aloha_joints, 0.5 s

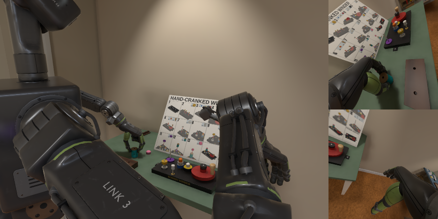R joints 41 76 -29 125 64 -79 42, 433 -331 968, -1 0 -100, 100 1 -1, 96, tips 15 -12 123, 21 106 124, 4 106 125, -13 107 122, -28 104 102. L joints 82 82 -104 130 55 -40 33, 382 262 839, 0 -1 -100, -88 48 0, 24, tips 15 -26 124, 24 -66 125, 7 -65 125, -10 -40 61, -21 -40 55. Torso joints 377. Base. Camera 17 -589 1264, 52 82 -24, 85 -53 -1
[1.427, 1.427, -1.814, 2.264, 0.958, -0.704, 0.581, 0.25, 0.015, -0.026, 0.124, 0.024, -0.066, 0.125, 0.007, -0.065, 0.125, -0.010, -0.040, 0.061, -0.021, -0.040, 0.055, 0.712, 1.319, -0.498, 2.184, 1.120, -1.385, 0.724, 1.00, 0.015, -0.012, 0.123, 0.021, 0.106, 0.124, 0.004, 0.106, 0.125, -0.013, 0.107, 0.122, -0.028, 0.104, 0.102, 0.377, 0.000, 0.000, 0.000]

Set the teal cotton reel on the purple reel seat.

[1.482, 1.322, -1.775, 2.271, 0.941, -0.837, 0.742, 0.10, 0.016, -0.040, 0.121, 0.023, -0.059, 0.123, 0.006, -0.059, 0.123, -0.009, -0.041, 0.057, -0.021, -0.040, 0.052, 0.711, 1.318, -0.498, 2.183, 1.119, -1.384, 0.723, 1.00, 0.015, -0.012, 0.123, 0.021, 0.106, 0.124, 0.004, 0.106, 0.125, -0.013, 0.107, 0.122, -0.028, 0.104, 0.102, 0.377, 0.000, 0.000, 0.000]
